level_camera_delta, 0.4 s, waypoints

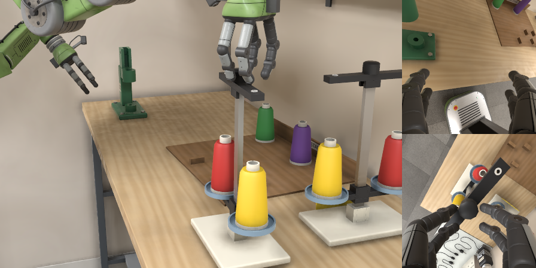R 80 180 893, 0 100 0, 59 0 81, 36, tips 18 -26 146, 18 26 147, -18 25 146, -18 -25 146. L -365 370 1663, 62 76 -20, 13 -35 -93, 126, tips 18 74 147, 18 -74 147, -18 -74 147, -18 74 147. Base. Camera 516, 0 31 95, 100 1 0

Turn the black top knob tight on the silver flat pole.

R503500515500396500500t500499500i500500500m500500500r500500500 L500500500500500500500 B500500500
